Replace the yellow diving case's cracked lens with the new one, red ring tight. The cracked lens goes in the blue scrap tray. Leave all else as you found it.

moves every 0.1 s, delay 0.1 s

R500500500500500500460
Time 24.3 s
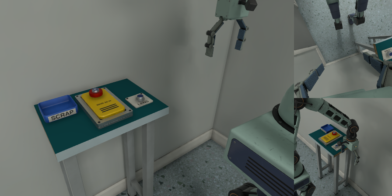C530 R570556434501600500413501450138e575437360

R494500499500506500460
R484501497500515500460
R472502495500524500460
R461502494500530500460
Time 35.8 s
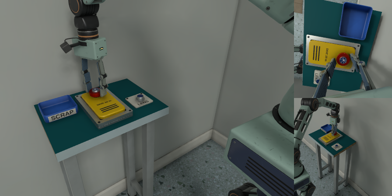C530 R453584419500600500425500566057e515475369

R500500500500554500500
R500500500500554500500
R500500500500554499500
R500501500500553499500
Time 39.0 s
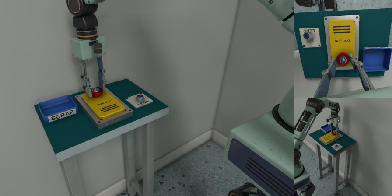C530 R453584419500600501451501413046e522475381

R501500500499446500500
R501500500499444500500e510504516
R501500500499446500500
R501500501499445501500
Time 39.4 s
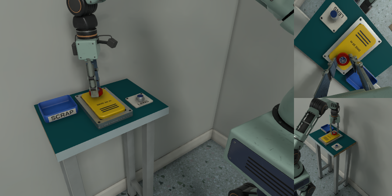C530 R453584419501600501531500405046e526477387

R501500500499446501500
R501500500500446500500
R500500500500445500500
R501500500500445500500
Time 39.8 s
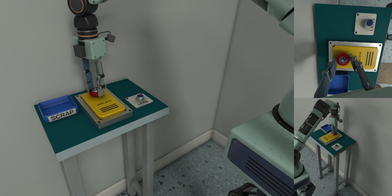C530 R453584419500600501591500459046e529479392

R501500500499445500500
R501500500499445500500
R501500500500446500500
R501500500500446500500
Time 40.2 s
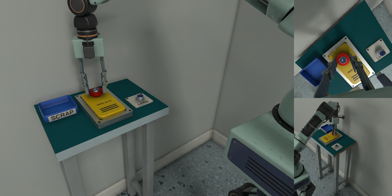C530 R453583419500600500592500539046e532481396

R501500500499450500500
R501500501499458500510
R501500500500476500500
R501500500500492500500
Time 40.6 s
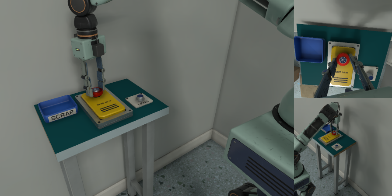C530 R453583419500600500547500588049e534484400

hold
hold
hold
R500501500500521500500
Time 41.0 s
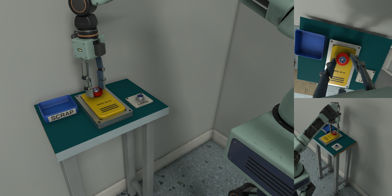C530 R453583419500600500544500590056e534484400

R500501500500541500500
R500500500500550500500
R500499500500552500500
R500499500500554499500
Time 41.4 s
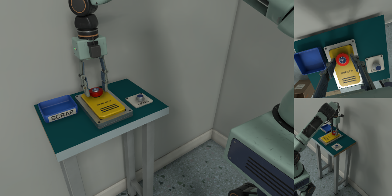C530 R453584419500600500591500541056e532481396

R499500500500556499500
R500500500501554500500
R500500500501555500500e496495492
R500499500500554500500
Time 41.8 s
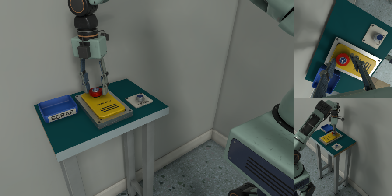C530 R453583419500600501591501459056e529478391

R501500501500554499500
R500500500500555499500
R500500499500555500500
R500500500500555500500
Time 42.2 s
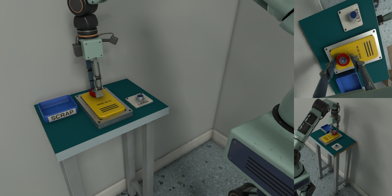C530 R453584419500600500532500405056e526476387

R500500500500555500500
R499500500500555499500
R500500500500554499500
R500500500500554500500
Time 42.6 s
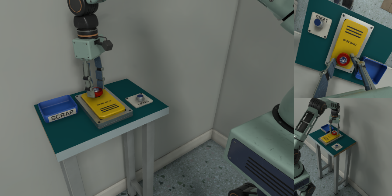C530 R453584419500600500451500413056e523475382

R500500500500555500500
R500500500500554499500
R500500500500554499500
R500500499501555499500
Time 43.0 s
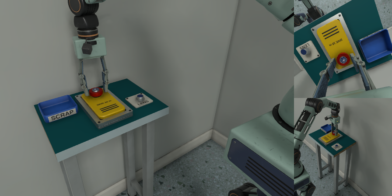C530 R453584419500600499402500478056e520475376

R500499499501554500500
R500500500500554500500
R500500501500554500500
R500501500500555499500
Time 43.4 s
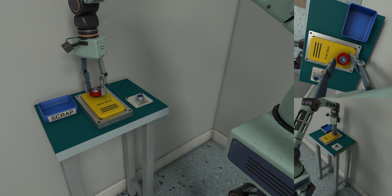C530 R453583419500600500418500558056e516475371

R500500499500554499500
R500500500500555500500
R500500500500554500500
R500500500500555500500
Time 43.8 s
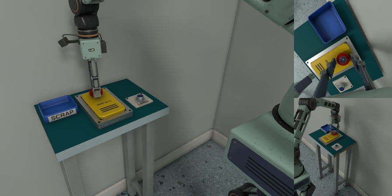C530 R453583419499600500487500599056e513476366

R500501500500554499500
R500500500500549499500
R500500500500542500500
R500500500500525500500
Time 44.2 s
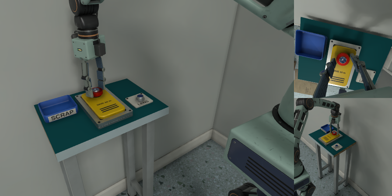C530 R453583419499600500557500582056e510478361

hold
hold
R500500500500500500485
hold
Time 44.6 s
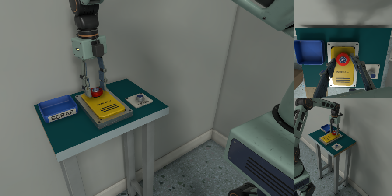C530 R453583419500600500563500578056e510478361

hold
hold
hold
hold
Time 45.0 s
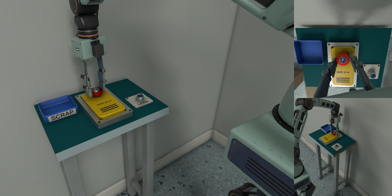C530 R453583419499600500563501578047e510478361

R501500500500496500493
R501500500500480500500
R501500500500462500500
R501500500500451500500
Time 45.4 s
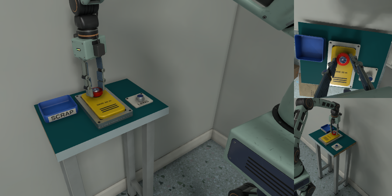C530 R453583419500600500537500593047e511477363

R501500500500447500500
R501500500500446501500
R501500500500445501500
R501500500500444500500
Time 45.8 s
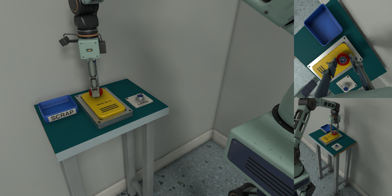C530 R453583419500600499458500591047e514475368

R501500500500445500500
R501500500500445501500
R501500500500446501500
R501500500500445501500
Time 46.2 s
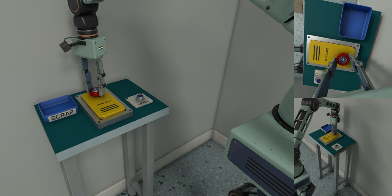C530 R453583419500600500405500530047e517475373

R501500500500445501500
R501500500500445500500
R501500500500445500500
R501500500499444500500
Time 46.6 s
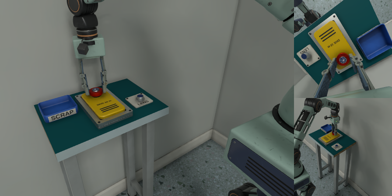C530 R453583419501600500413501450047e520475378

R501500500499445500500
R501500500499446501500
R501500500499445501500
R501500500499445500500
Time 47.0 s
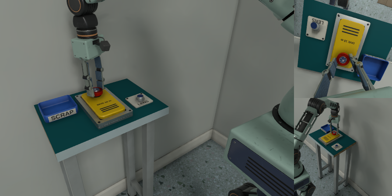C530 R453583419500600500479500402047e524475383

R501501500500445500500
R501501500499445500500
R501500501499445500500
R501500501499446500500
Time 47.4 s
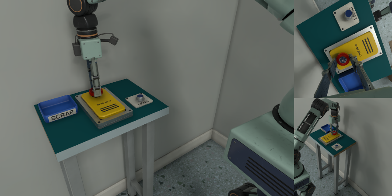C530 R453583419500600501559501419047e527476388

R501500501499446500500
R501500501500446500500
R501500501500445500500
R501500501500445500500
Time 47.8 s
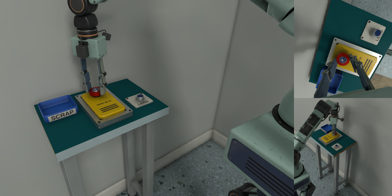C530 R453583419500600501599501488047e530479393

R501500501500444500500
R501500501500445500500
R501500501500446500500
R501500501500450500500
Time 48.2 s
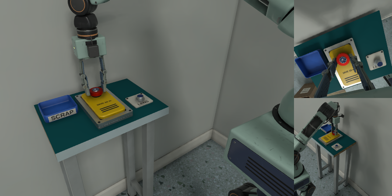C530 R453583419500600501576500565047e533482397

R501500501499458500500
R501498501500476500500
R501495500500492500500
R501492500
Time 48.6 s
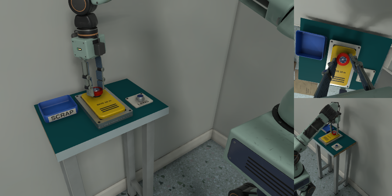C530 R453582419499600500544500590047e534483399

R500492500
R499495500
hold
hold
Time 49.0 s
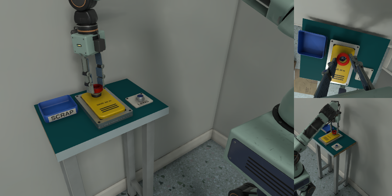C530 R453580419500600500544500590047e534482399

hold
R500494500500504500500
R501490501500508500500
R507488506500511500500
R514489513500513500500
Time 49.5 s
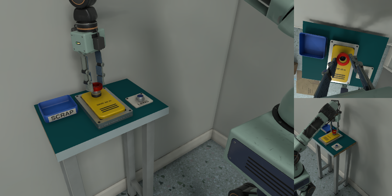C530 R454577420499600500551500586047e536480398

R522491521500515500500
R528496526500515499500e521493509
R531501530500514499500
R531507530500514500500
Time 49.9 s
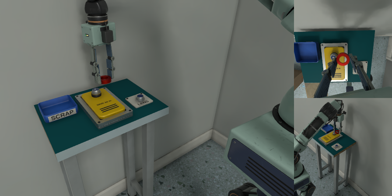C530 R464574429500600500569500573047e544476402

R527517526500515500500
R521526519500515499500
R511529511500515499500
R504526504500514500500
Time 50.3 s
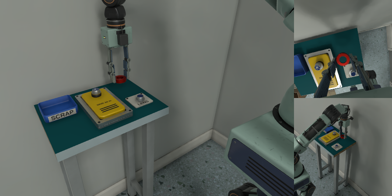C530 R475583439500600500583500555047e548479405

R501522501501514500500
R500517500501514500500
R500511500500512500500
R500505500500509500500
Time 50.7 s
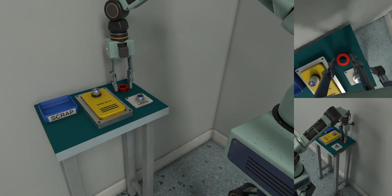C530 R475592440500600500593500536047e545481406

hold
R500500500500501500513
hold
hold
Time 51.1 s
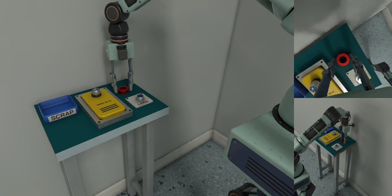C530 R476593440500600500595500530050e545482406

hold
hold
hold
R500494499
R500486499
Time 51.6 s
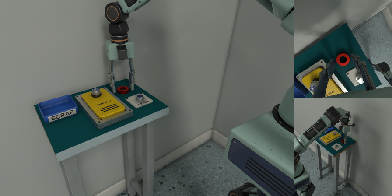C530 R476592440500600500595500531060e545481405

R499478499
R497472497500501500484
R490468491
R483468484500500500500
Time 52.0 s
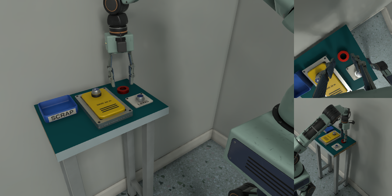C530 R475584439500600500595500530060e546477404

R475477476
R471487472
R471496473
R474500476
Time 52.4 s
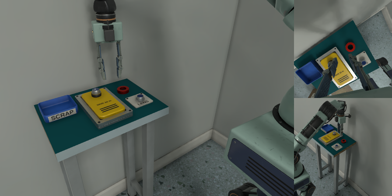C530 R463573428500600500595500530044e539474397

R478502479
R483502484
R489503490
R494503495
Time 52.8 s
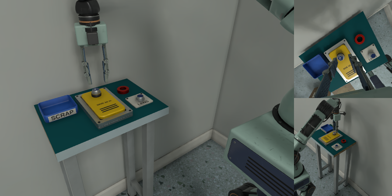C530 R454574420500600500595500530044e533477394

R498503498
hold
hold
hold
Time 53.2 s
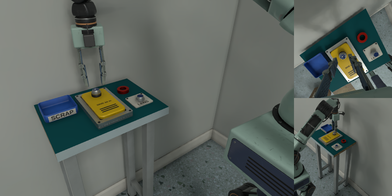C530 R453575419500600500595500530044e533477394

R500506500
R500513500500501500500
R500516500
R499513500
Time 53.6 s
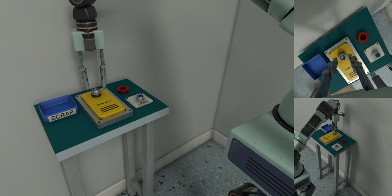C530 R453579419500600500596500529044e532479395

R500509500
R500506500
hold
hold
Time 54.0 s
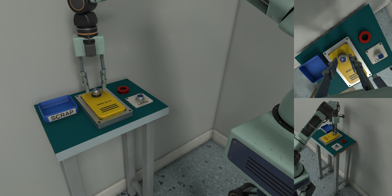C530 R453582419500600500596500529044e531480395

R500500501500500500478
hold
hold
hold
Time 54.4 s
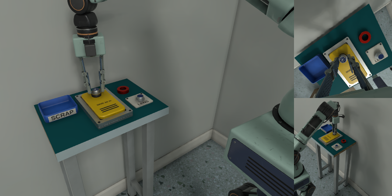C530 R453582419500600500596500529025e531480395

hold
hold
R501500500500500500495
hold
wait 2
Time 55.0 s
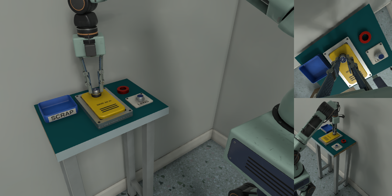C530 R453582419500600500596500529025e532480395

hold
R500496500
R500492499
R496487497
R489484493
R478486487
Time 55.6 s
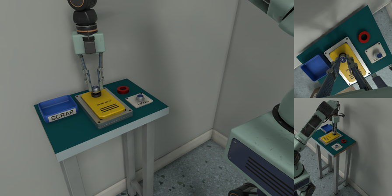C530 R452578419500600500596500529025e531479394

R469491482
R464496479
R463499479
R466503480
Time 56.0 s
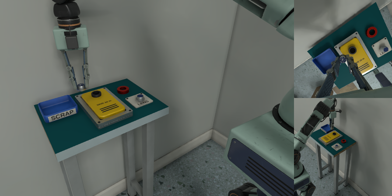C530 R438574411500600500596500529025e519487387

R469505482
R476508487
R483511491
R491511495
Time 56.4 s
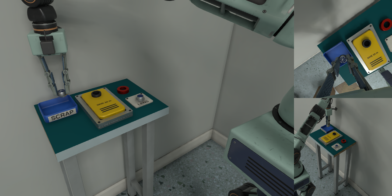C530 R426577404500600500596500529025e509498380

R496508498
R499504500
hold
hold
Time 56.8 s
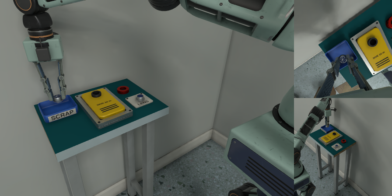C530 R425580403500600500596500529025e509499379

R500500500
R500501500
R500505499
R500510499
R500514500
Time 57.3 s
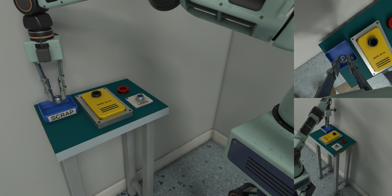C530 R425582403500600500596500529025e508500380

R500516501
R500515500
R500512500
R500506500
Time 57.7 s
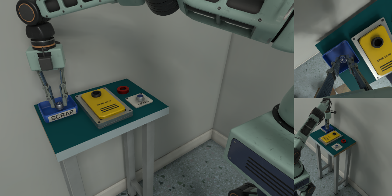C530 R425588403500600500596500529025e508503380

R500504500
hold
R500500500500499500513
hold
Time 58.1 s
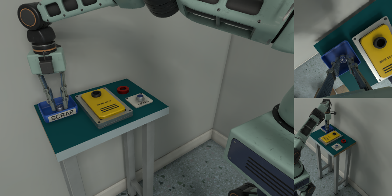C530 R425590403500600500596500529025e508503380

R500500500500500500500
hold
hold
hold
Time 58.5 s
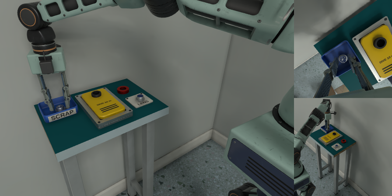C530 R425590403500600500596500530038e508503380

R500493500
R501484500
R504474501
R510470503500500500506
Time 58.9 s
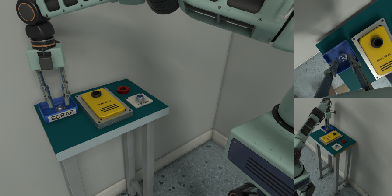C530 R425583403500600500596500530038e509499380

R525472508e525464517
R540479511
R548488513
R550496513
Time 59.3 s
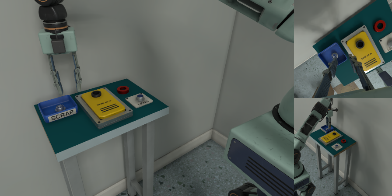C530 R441574407499600501596501530044e524481388

R550500513
R552500514
R551500514
R551501514
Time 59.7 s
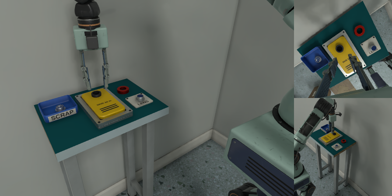C530 R463574413499600501595501530044e541468393

R550500513
R551500513
R546503512
R539508511
